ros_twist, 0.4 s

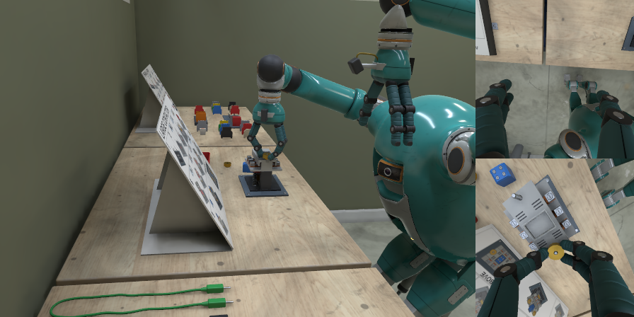R 521 -11 119, 0 -1 -100, -86 51 0, 16, tips 0 -17 145, 12 16 147, -12 16 146. L 375 315 274, 0 0 -100, 0 -100 0, 126, tips 0 75 145, 12 -74 147, -12 -74 147. Base. Camera 761 981 443, -15 -94 -32, -99 15 3

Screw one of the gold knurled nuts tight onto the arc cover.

right_twist: {linear: {x: -0.004, y: -0.002, z: -0.002}, angular: {x: -0.01, y: -0.02, z: -2.15}}
right_gripper: {position: 0.001}
right_thumb: {thumb_x: 0.000, thumb_y: 0.000, thumb_z: 0.000}
right_index: {index_x: 0.000, index_y: 0.000, index_z: 0.000}
right_middle: {middle_x: 0.000, middle_y: 0.000, middle_z: 0.000}
left_twist: {linear: {x: 0.000, y: 0.000, z: 0.000}, angular: {x: 0.00, y: 0.00, z: 0.00}}
left_gripper: {position: 0.126}
left_thumb: {thumb_x: 0.000, thumb_y: 0.000, thumb_z: 0.000}
left_index: {index_x: 0.000, index_y: 0.000, index_z: 0.000}
left_middle: {middle_x: 0.000, middle_y: 0.000, middle_z: 0.000}
cmd_vel: {linear: {x: 0.000, y: 0.000}, angular: {z: 0.000}}
